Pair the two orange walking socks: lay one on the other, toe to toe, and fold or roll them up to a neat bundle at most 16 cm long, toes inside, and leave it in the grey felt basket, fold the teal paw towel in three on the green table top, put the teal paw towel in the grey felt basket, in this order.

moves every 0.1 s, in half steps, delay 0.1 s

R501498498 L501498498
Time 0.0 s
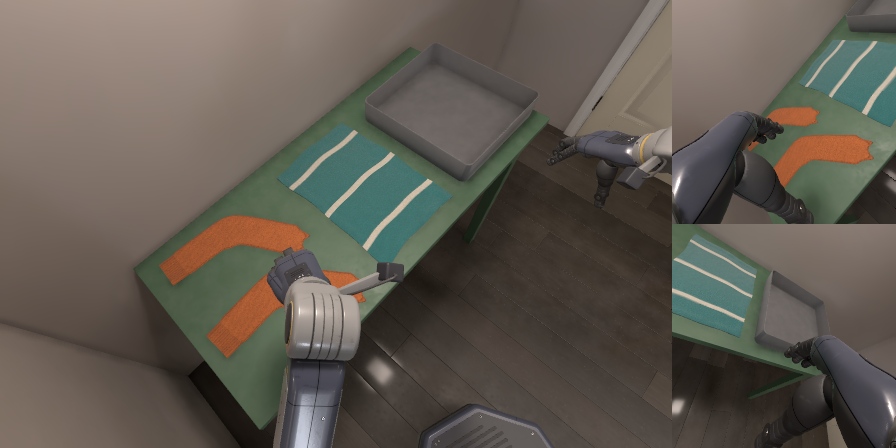C562 R604658352500600500456500590096t515488623i521606624m504606625r487607622l472604602e673654304 L479648299500600500544500410096t515512623i521394624m504394625r487393622l472396602e468642216

R501494498 L500494497
R500480497e499482502 L500480497e502482501
R500462497e499464502 L501464498e500466503
R501450496e498456503 L502452497e502456504
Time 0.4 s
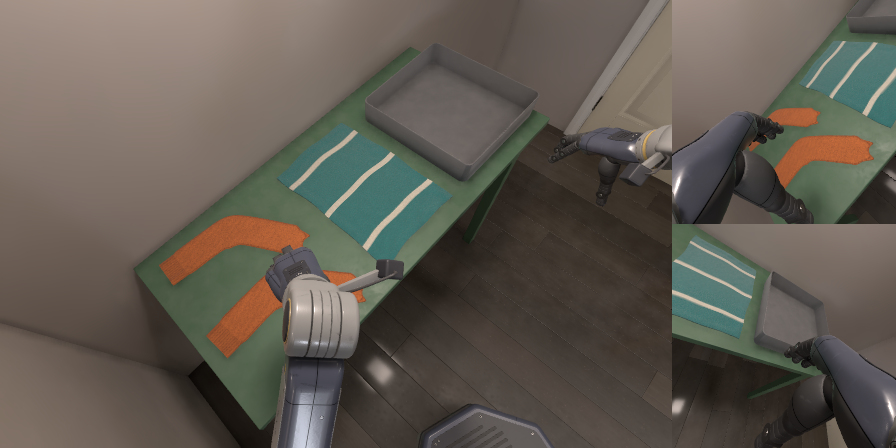C562 R604654352500600500456500590096t515488623i521606624m504606625r487607622l472604602e672652304 L479645299500600500544500410096t515512623i521394624m504394625r487393622l472396602e468641216

R502456497e496460502 L501456496e500460503
R501458498e497460500 L500456497e500460503
R500462500e500460500 L501460498e500460500
R500474497e501470498 L501474498e500470497
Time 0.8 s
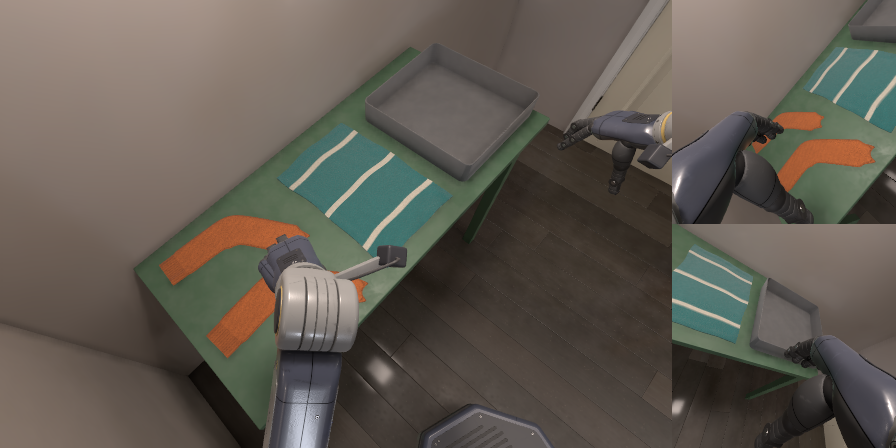C562 R604645352500600500456500590096t515488623i521606624m504606625r487607622l472604602e672643304 L479635299500600500544500410096t515512623i521394624m504394625r487393622l472396602e468631216

hold
hold
hold
hold
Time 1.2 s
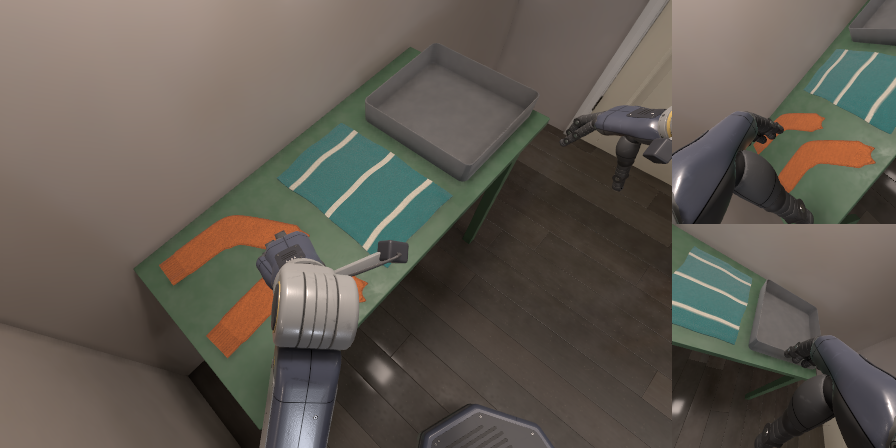C562 R604643352500600500456500590096t515488623i521606624m504606625r487607622l472604602e673639304 L479634299500600500544500410096t515512623i521394624m504394625r487393622l472396602e468627215

hold
B501500501
B506500505
B513499511
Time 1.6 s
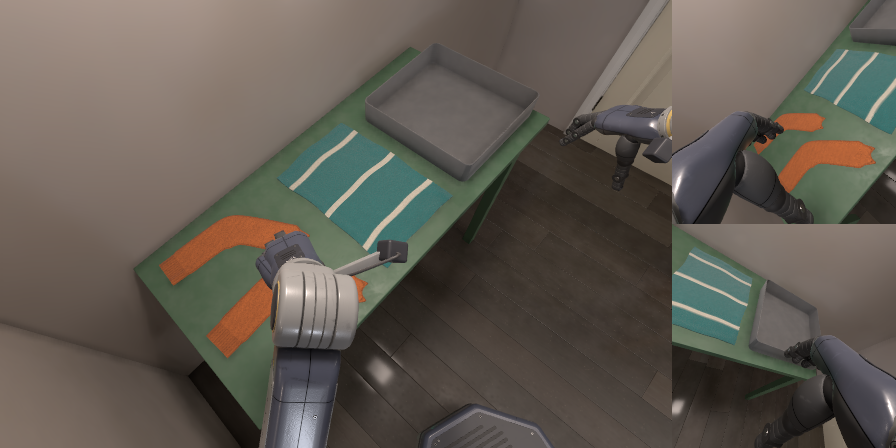C562 R604643352500600500455500590096t515488623i521606624m504606625r487607622l472604602e672639304 L479633299500600500545500411096t515512623i521394624m504394625r487393622l472396602e467627216

R498500503 B521498518
B528498525
B535498530
B540497535
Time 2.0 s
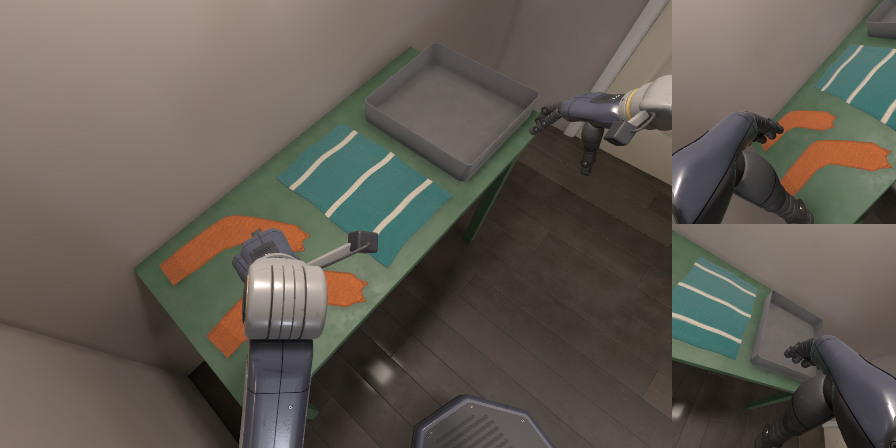C562 R590643362500600500450500587096t515488623i521606624m504606625r487607622l472604602e663639316 L469633301500600500550500414096t515512623i521394624m504394625r487393622l472396602e464627217

B545497540
B549498543
B552498545
B554497547
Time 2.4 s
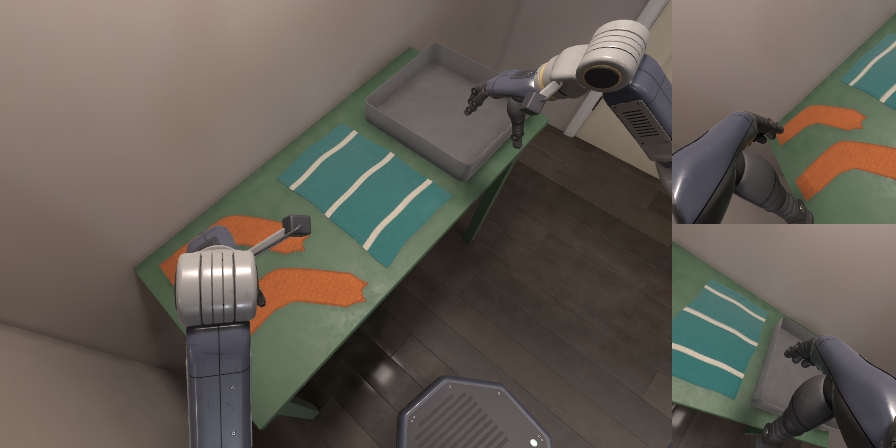C562 R562643379500600500440500580096t515488623i521606624m504606625r487607622l472604602e641639341 L449633303500600500560500420096t515512623i521394624m504394625r487393622l472396602e454627219

B555497549
B555498549
B554498547
B551497544
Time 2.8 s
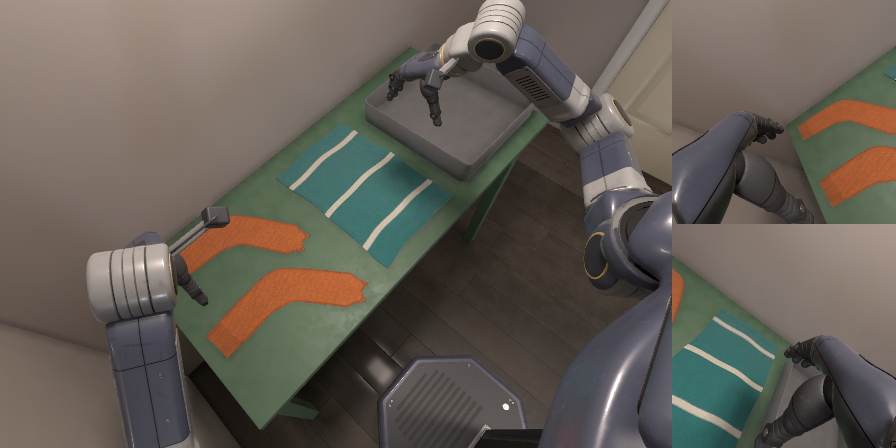C562 R525643394500600500428500570096t515488623i521606624m504606625r487607622l472604602e610639368 L425633302500600500572500430096t515512623i521394624m504394625r487393622l472396602e443627219

B547497542
B543498538
B538498533
B532498528
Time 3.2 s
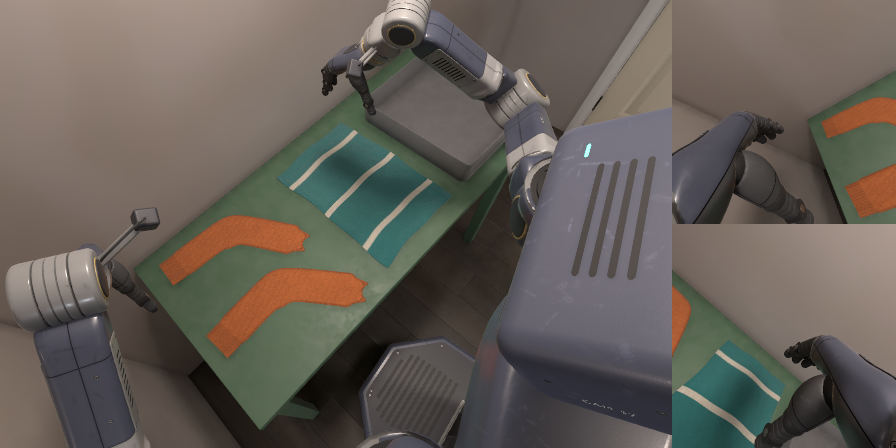C562 R493643402500600500420500561096t515488623i521606624m504606625r487607622l472604602e579639387 L405633299500600500580500439096t515512623i521394624m504394625r487393622l472396602e433627219

B525498522
B517498515
B510499509
hold
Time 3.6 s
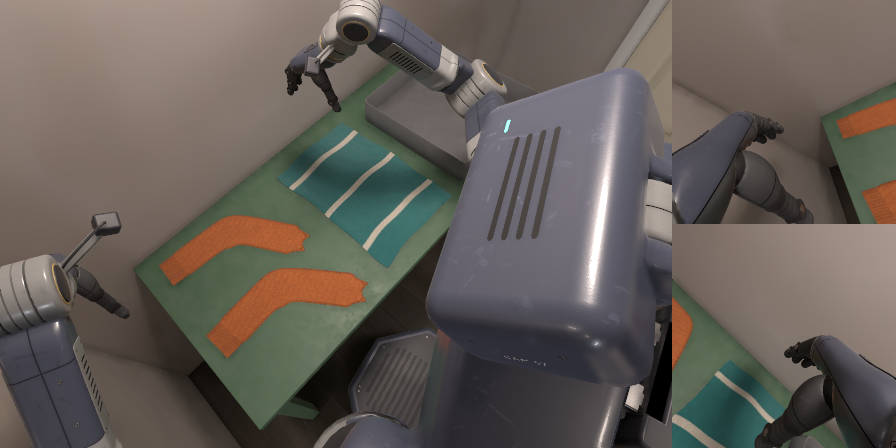C562 R477643405500600500417501556096t515488623i521606624m504606625r487607622l472604602e562639396 L395634296500600500583500444096t515512623i521394624m504394625r487393622l472396602e427627218

hold
hold
hold
hold
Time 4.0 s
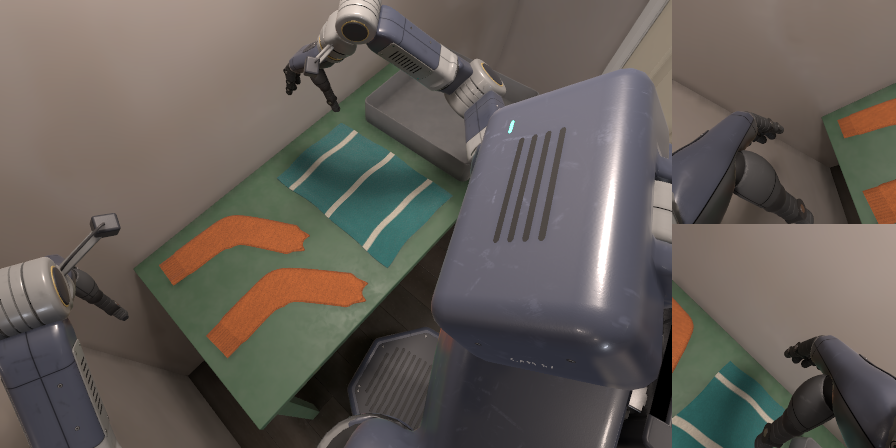C562 R477642404500600500417500555096t515488623i521606624m504606625r487607622l472604602e561639397 L396633296500600500583500445096t515512623i521394624m504394625r487393622l472396602e427627218

hold
hold
hold
R499510489500490500500t500502501i500498501m500498500r500498500l500498501 L499512507500502500500t500498501i500502501m500502500r500503500l500502501
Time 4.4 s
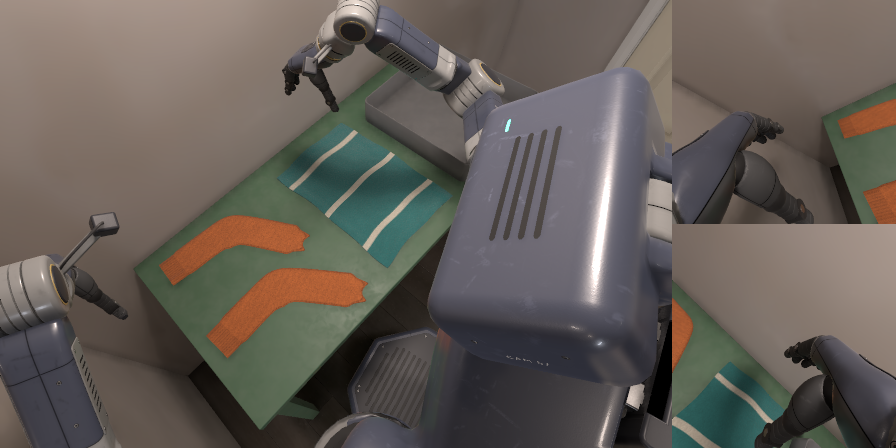C562 R477643405500600500417500555096t515488623i521606624m504606625r487607622l472604602e560639397 L395634296500600500583500445096t515512623i521394624m504394625r487393622l472396602e427627218

R491526480500480500500t500510501i500490501m500489500r500489500l500492504 L495526516t500490501i500510501m500511500r500511500l500508504
R486538473499474502500t500511501i500489501m500488500r500488500l500492504 L491538524502504501500t500489501i500511501m500512500r500512500l500508504
R482542468500468503500t500513500i500488500m500488500r500489500 L491544531502506501500t500487500i500512500m500512500r500512500
R483546466500464503500t500512500i500489500m500488500r500488500l501495503 L490550535502506501500t500488500i500511500m500512500r500512500l501505503
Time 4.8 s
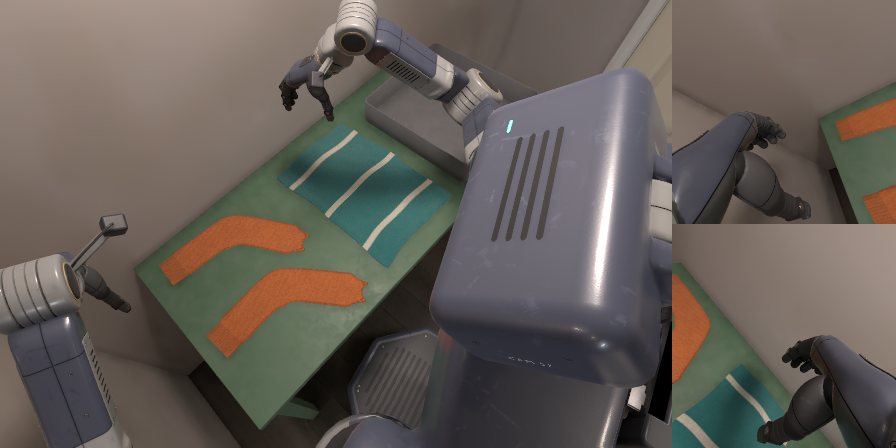C562 R474649400500600499409500542082t515498624i521595626m504596625r488596622l472597606e560644396 L394640300500600500582500443082t515502624i521405626m504404625r488404622l472403606e427631219

R483546464500464503500t500513500i500488500m500488500r500488500l501488503 L489554537502506501500t500487500i500512500m500512500r500512500l501512503
R483546464500464503500t500514500i500488500m500488500r500488500l500486503 L489556537502508501500t500486500i500512500m500512500r500512500l500514503e501526518
R483546464500464500500t500506500i500493500l500492501 L487556536500508503500t500494500i500507500r500507500l500509501e501522518
R482548465500466500500t500509500m500498500r500495500l500495499 L486556537503506502500t500491500m500502500r500505500l500505499
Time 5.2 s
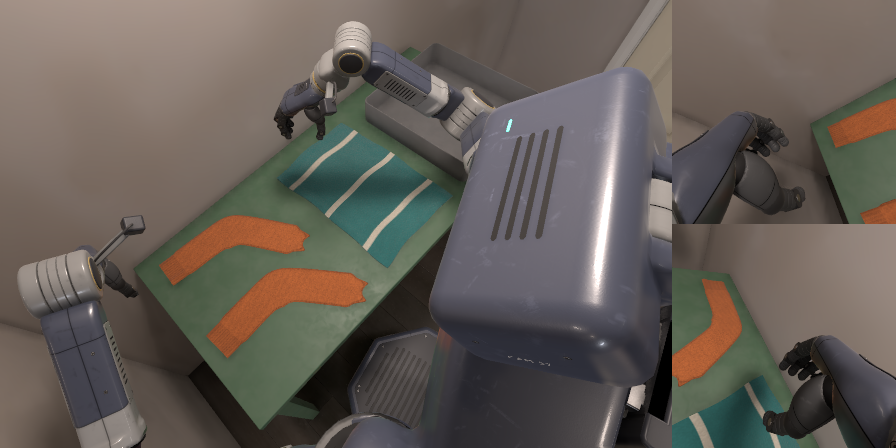C562 R470659393498600499401499515052t515514624i521580626m504581625r488582622l473583611e560653393 L391652309500600501579501438052t515486624i521420625m504419625r488419622l473417611e427637223

R482548465499466502500t500501500i500497500m500497500r500497500l500502499e494526488 L487558538503506502500t500499500i500503500m500503500r500503500l500498499
R482546465499464502500t500503500i500496500m500496500r500496500l500497500 L489558537502506501500t500497500i500504500m500504500r500503500l500503500
R485546465500464503500t501509498i500493499m500496499l500496500 L489556537502506501500t500491498i500507499m500504499l500503500
R485546465500464503500t502523495i500487498m500493499l500496500 L487556538502508501500t501477495i500513498m500507499
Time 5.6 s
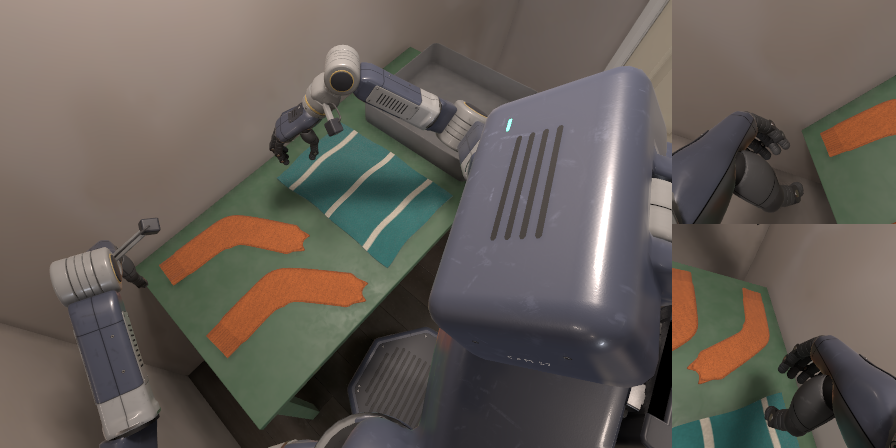C562 R466670385498600499401498488044t515517624i521576626m504577625r488577622l473581610e559658390 L387665317499600502576502435044t515483624i521424626m504423625r488423622l473419610e427643228

R482548465499464502500t500504500i500497500m500498500 L486556537500508503500t500496500i500503500m500502500r500501500
R482548465499466502500t499492502i500504501m500500501 L487556538502506504500t500508502i500496501m500499501
R483546466500466503500 L487556538503506502500e504516527
R483544466500464503500 L489556537502506501500
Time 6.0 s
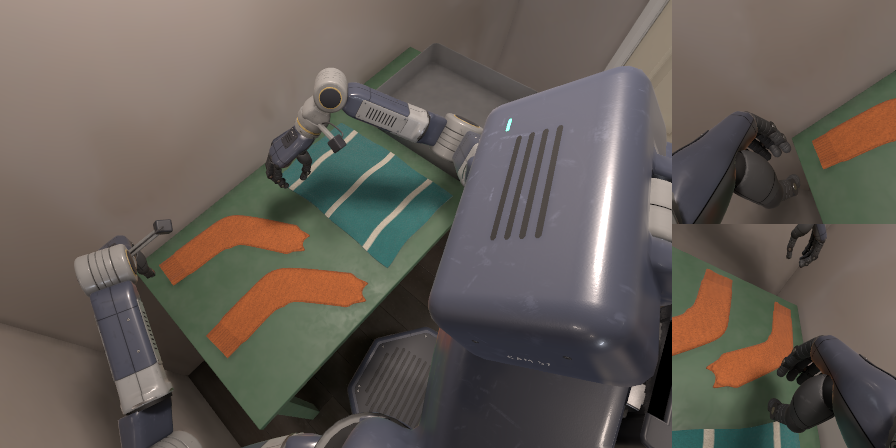C562 R461681378497600498408497462035t515523624i521573625m504574625r488576622l473578609e555664387 L384678326498600502572503431035t515477624i521427625m504425625r488424622l473422609e429648234

R483542466499464502500m500501500 L487556536502506501500
R485538470499464502500 L489558537503510502500
R489532476500464503500e474496500 L487556536503512502500
R492526481500466503500 L488556534
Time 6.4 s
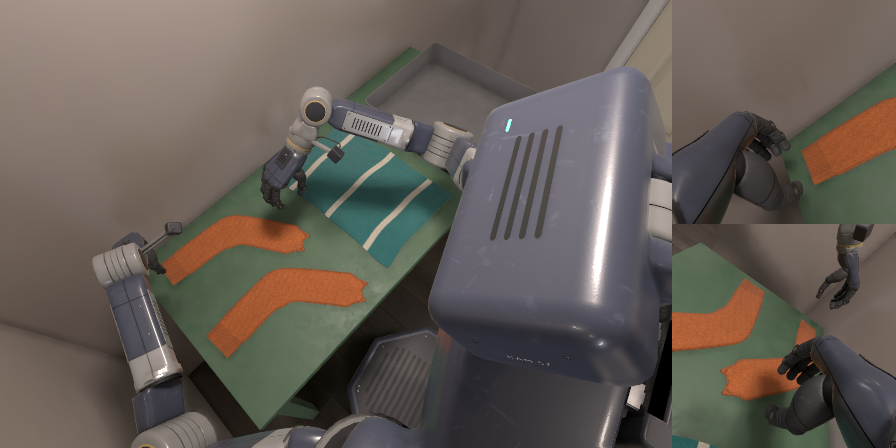C562 R458690371497600497422495438042t515519625i521575626m504575626r488576622l473578609e550667385 L381691335497600503567504426041t515481625i521425626m504424626r488424622l473422609e430652241

R492526481502468501500 L490552533502502501500
R488540473500476500500 L492548527
R483554466500488500500 L494546521
R484558469500496500500 L496540515
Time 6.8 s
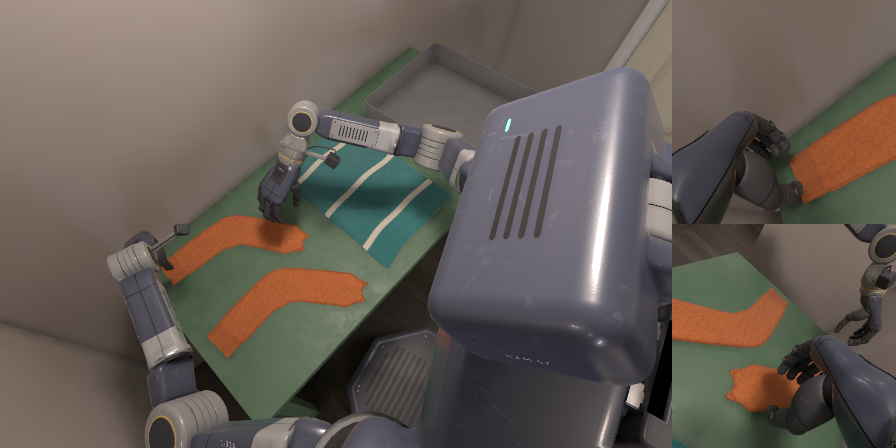C562 R455698366497600496436495423042t515519625i521575626m504575626r488576622l473578609e545667384 L378703342497600504565505424041t515481625i521425626m504424626r488424622l473422609e432655249

R487554474 L497532510
R492546481 L499526507
R496532486 L501518506
R499516494 L500508503
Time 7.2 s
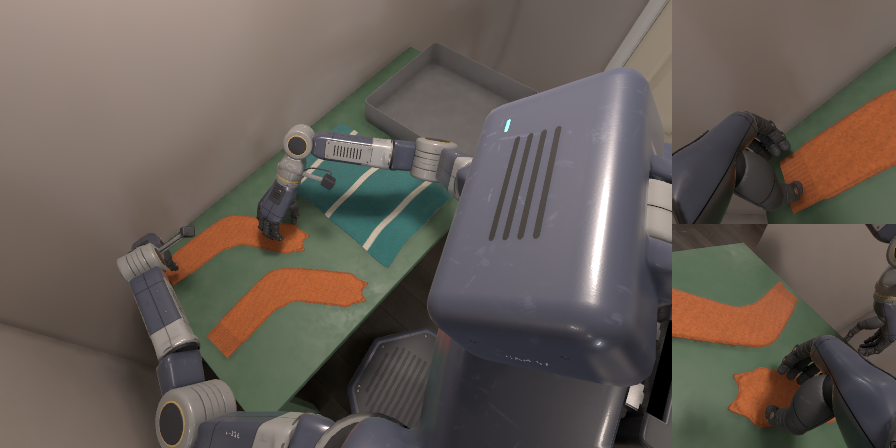C562 R452710361497600496437495422042t515519625i521575626m504575626r488576622l473578609e543672379 L377710345497600504565505424041t515481625i521425626m504424626r488424622l473422609e435657254

hold
hold
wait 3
R502496497 L502496497
Le497492500
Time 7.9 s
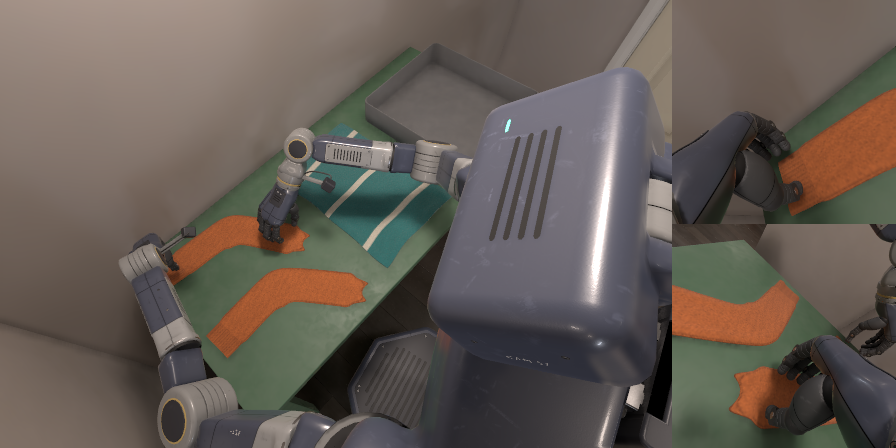C562 R452711361497600496437495423042t515519625i521575626m504575626r488576622l473578609e543672379 L377711345497600504565505425041t515481625i521425626m504424626r488424622l473422609e435657254

hold
hold
hold
R501512498 L504512498
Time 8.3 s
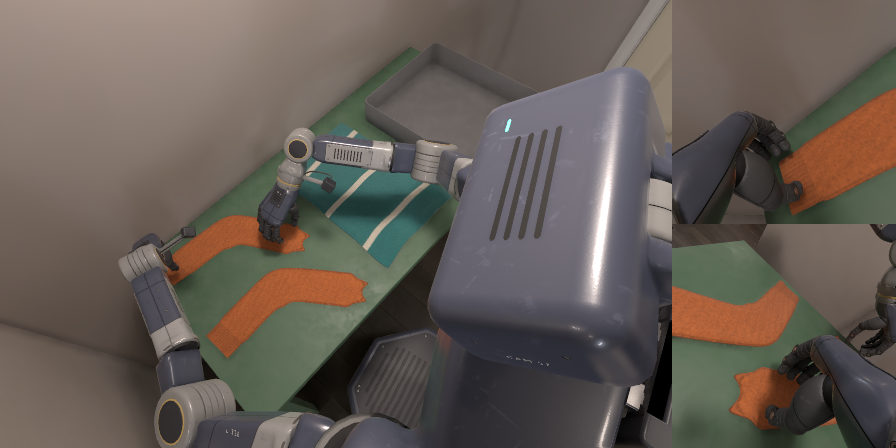C562 R452710361497600496437495423042t515519625i521575626m504575626r488576622l473578609e543672379 L377710344497600504565505425041t515481625i521425626m504424626r488424622l473422609e434656254

R501524496e500504497 L504524495
R501526496e500504497 L504526495
R500520497e498504496 L501520496
R501512498 L502512497
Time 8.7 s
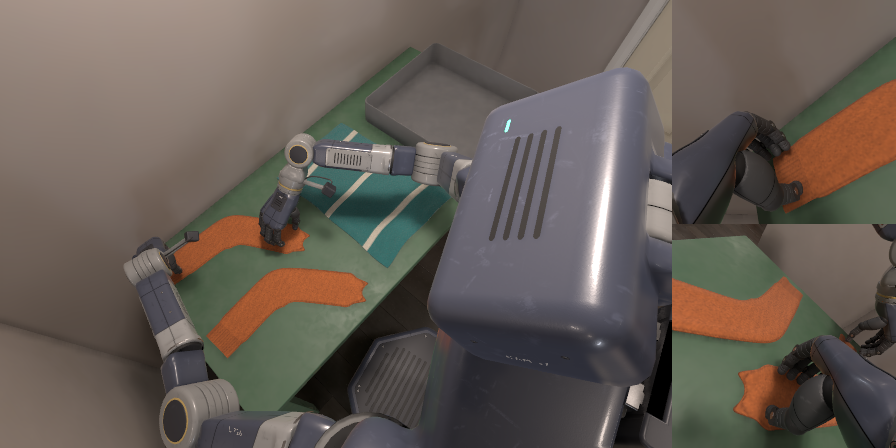C562 R452715361497600496437495423042t515519625i521575626m504575626r488576622l473578609e543673379 L377715344497600504565505425041t515481625i521425626m504424626r488424622l473422609e435658254

hold
hold
hold
R500500497 L501500498499500502500
R500502497 L500502497
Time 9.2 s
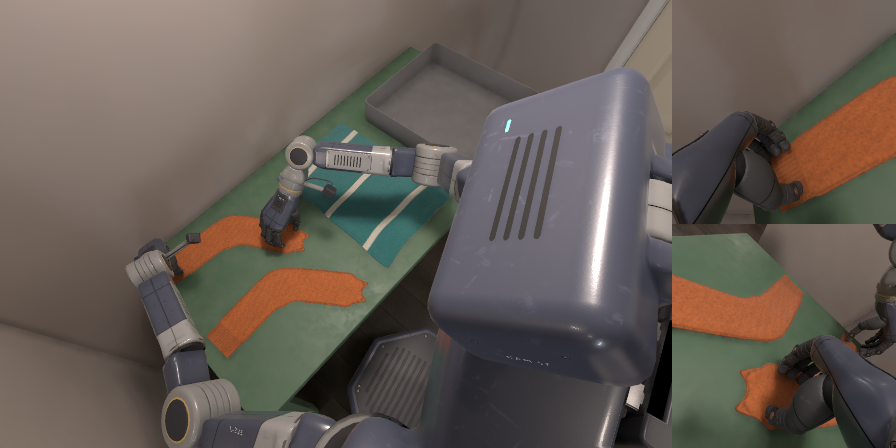C562 R452716361497600496437495423042t515519625i521575626m504575626r488576622l473578609e543674378 L377717344496600504565505425041t515481625i521425626m504424626r488424622l473422609e435659254

R501506498 L500504497
R501508498 L501506498
R501508498 L503508500
R501508498 L503508500
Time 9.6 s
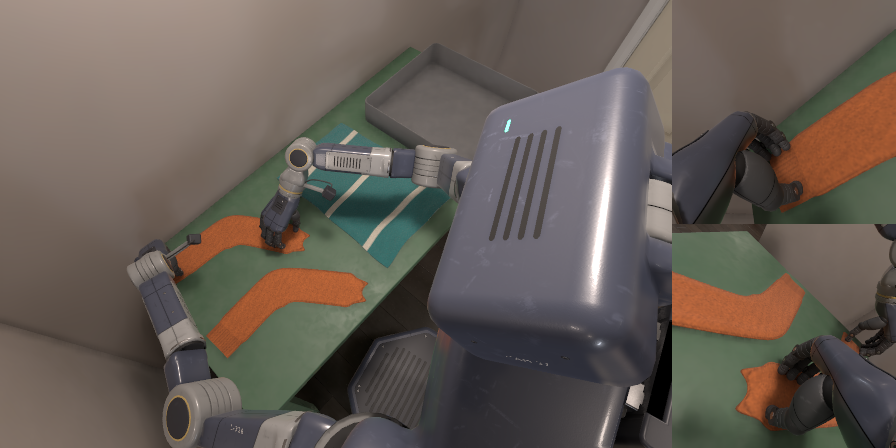C562 R451718361497600496437495423042t515519625i521575626m504575626r488576622l473578609e543674378 L377718344496600503565505425041t515481625i521425626m504424626r488424622l473422609e436659255

R502508497 L504506498
R502510497 L502508497
R501512498500498500500 L501512498
R502498501500500500500 L501498498
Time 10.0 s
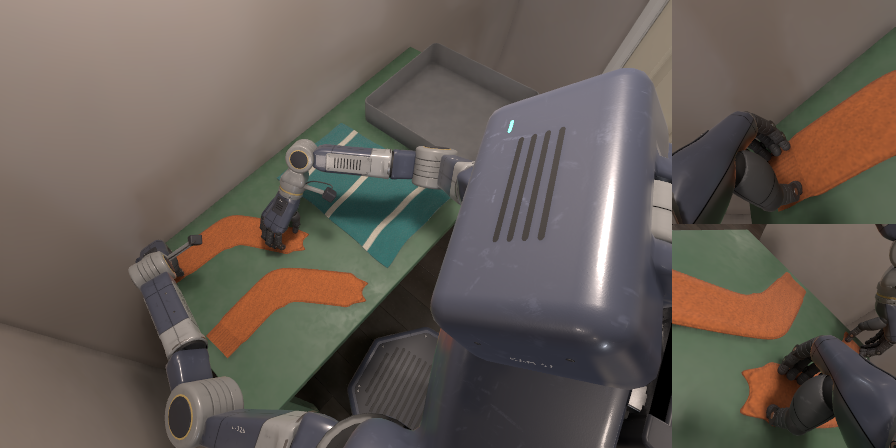C562 R452719360497600496437495422041t514519624i521575626m504575626r488576622l473578609e543675377 L377719344496600504565505424041t515481625i521425626m504424626r488424622l473422609e436659255

R502498501 Lt501501500
R500500500t501498500
hold
hold
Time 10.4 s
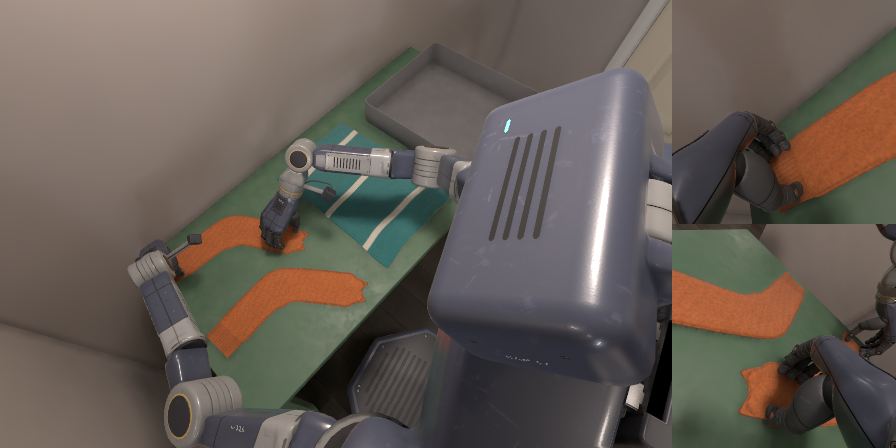C562 R451718360497600496437495423041t515519624i521575626m504575626r488576622l473578609e543675377 L377718344496600503565505424042t515482625i521425626m504424626r488424622l473422609e436659255

hold
hold
R503504500499498502500 L504504498
R506506499t500504500i500495500m500495500r500496500l500497500 L504506498501500498500t500496500i500505500m500505500r500504500l500503500
R504508498t500504500i500494500r500495500l500496500 L502508497t500495500i500506500r500505500l500504500
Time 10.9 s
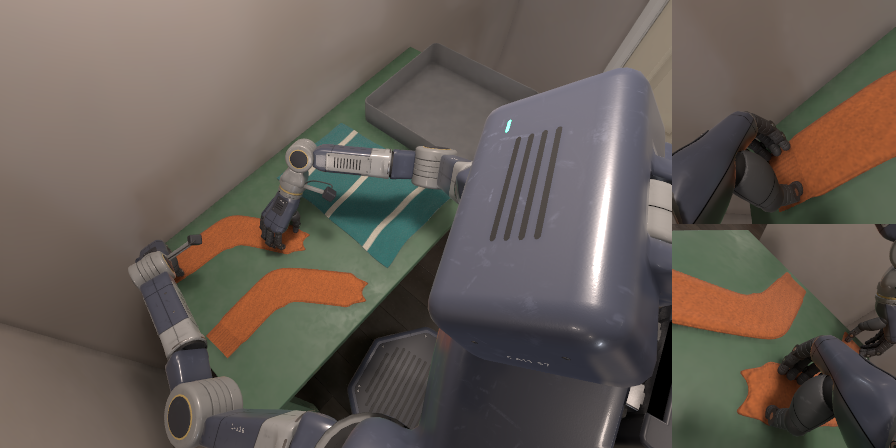C562 R451719360496600496437494422042t515519624i521575626m504575626r488576622l473578609e543675377 L377719344496600504565505424042t515482624i521425626m504424626r488424622l473422609e436659255

Rt500504500i500494500m500494500r500495500 Li500506500m500506500r500505500
R498508496t501504500i500494500m500494500r500495500l500496500 L501508498t500495500i500506500m500506500r500505500l500504500
Ri500494500m500494500r500495500l500496500 Li500506500m500506500r500505500l500504500
R498508496t501504500i500494500m500494500r500495500l500496500 Lt501496500i500506500m500506500r500505500l500504500
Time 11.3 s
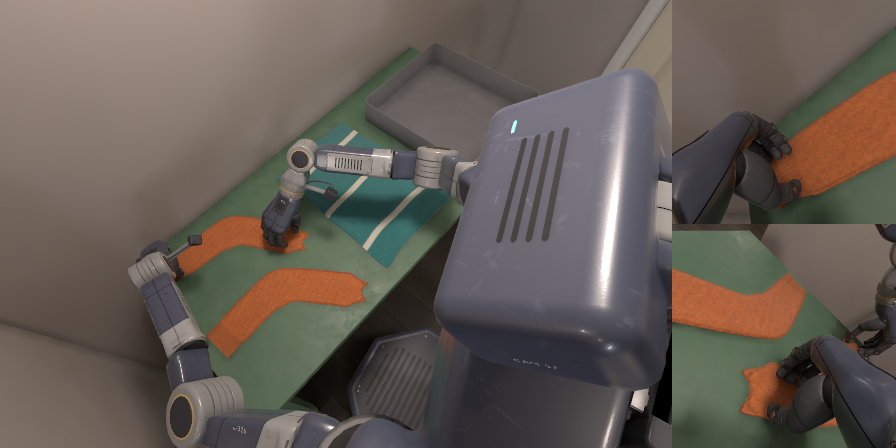C562 R452719360496600496438495422032t514521624i521568626m504569626r488570622l473574609e543675377 L378719344497600504565505424032t514478624i521432626m504431626r488430622l473426609e436659255

R498508496t501505500i500494500m500494500r500495500l500495500 Lt501495500i500506500m500506500r500505500l500504500
R497508495i500494500m500494500r500495500l500495500 Lt501495500i500506500m500506500r500505500l500505500
Rt501505500i500494500m500494500r500495500l500495500 Lt501494500i500506500m500506500r500505500l500505500
R499508494t501505500i500493499m500494499r500495500l500494500 Lt500494500i500507500m500506500r500505500l500505500
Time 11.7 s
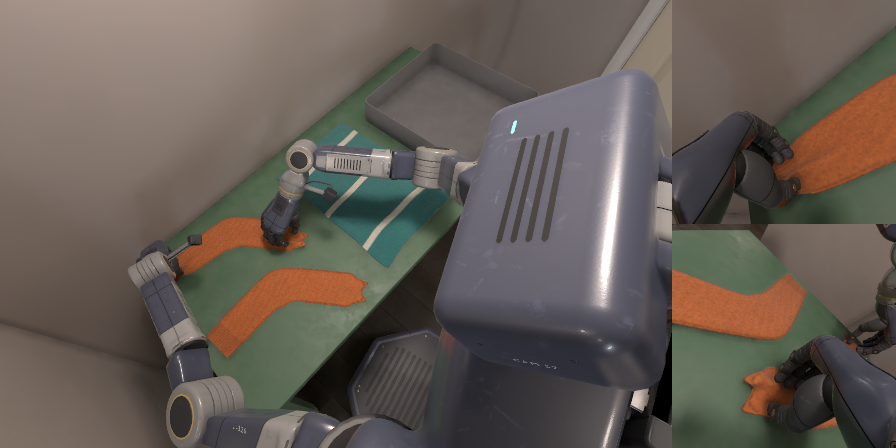C562 R451719360496600496438495422023t514523624i521560626m504561626r488564622l472568610e543675377 L378719344497600504565505425021t515475625i521440626m504439626r488436622l473431609e436659255

R499508494t501506500i500493499m500494499r500494500l500494500 Lt500494500i500507500m500506500r500505500l500506500
R498508493t501506500i500494500m500494500r500494500l500494500 Lt500494499i500507499m500506499r500505500l500506500
Rt501507500i500495500m500495500r500494500l500494500 Lt500494499i500507498m500506499r500505500l500506500
R498508496t501507500i500495499m500495500r500494500l500494500 Lt501494500i500506499m500506500r500505500l500506500
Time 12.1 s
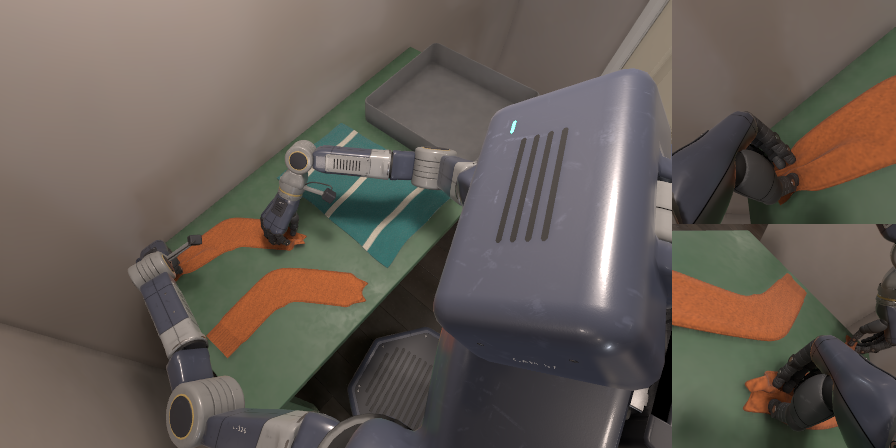C562 R451719359496600496438495422012t514527625i521553626m504554625r488557622l472561610e542675377 L378719344497600504565505425009t514471625i521447626m504446626r488443622l472439610e436659255

R498508496t500507500i500495499m500494500r500494500l500494500 Lm500505500r500505500l500506500
R499508494t500507500r500494500l500494500 Lt501495500m500505500r500505500l500506500
R499508494t501516495i499493497m500496498l500494500 Lt501490497i499503499m500503498r500506500l500507500
Rt504531488i498485493m501492495r500497499 L501506498t503476491i498511495m501507496
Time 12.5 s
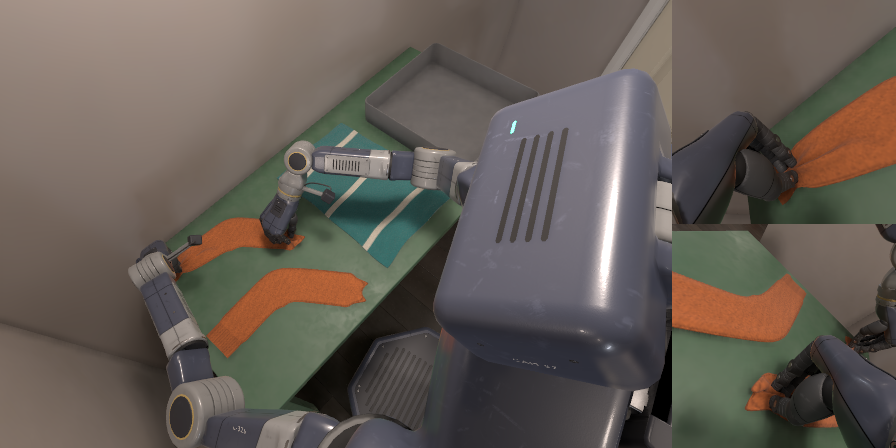C562 R451719359496600496438495422003t515531625i521548625m504549626r487550622l472553610e542675377 L378719344497600504565505425001t515468625i521452625m504451626r488449622l472446610e436659255

R500506497t506542479i497480489m501488493 Lt505464483i498519491m501510494
Lt505462481i499521489m501510494
R501502496 L501500496
R503488492t505540480 L506486492m501510494
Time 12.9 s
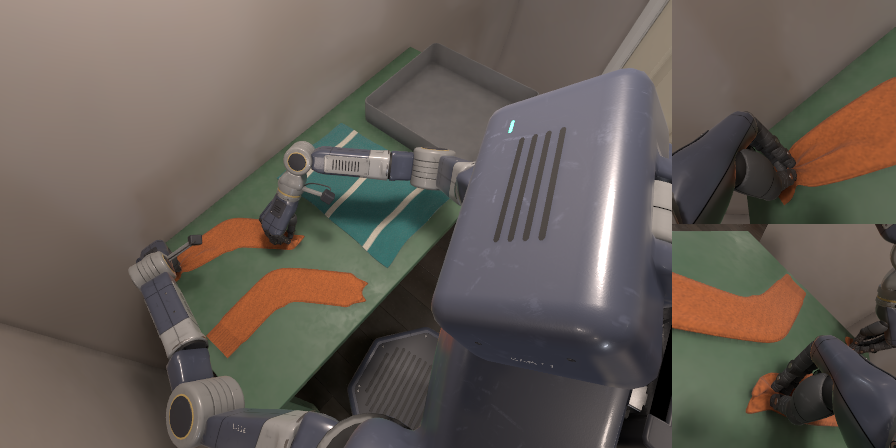C562 R450719359496600496438495422000t515533625i521547625m506549626r487547621l472549610e542675377 L378719344497600504565505424000t514465624i520451625m504453625r488453622l472451610e436659255

R506470492 L510468490t506463481i498522489m502510495
R509450489 L516450487
R510440487 L517438485
R510444487e498480516 L517442485t506465481i497521489
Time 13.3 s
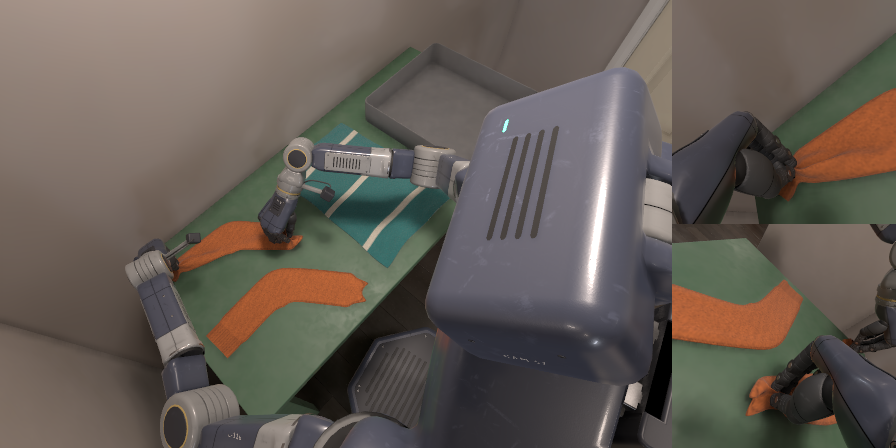C562 R451713357496600496438494422000t515533625i521547625m506549626r487547621l472549610e543674378 L379713342497600504565505425000t514461624i521452625m504452626r488453622l472451610e435659251

R507456491 L514454488m501512493
R505476494 L508476493500500500500
hold
R501498498 Lt507466482
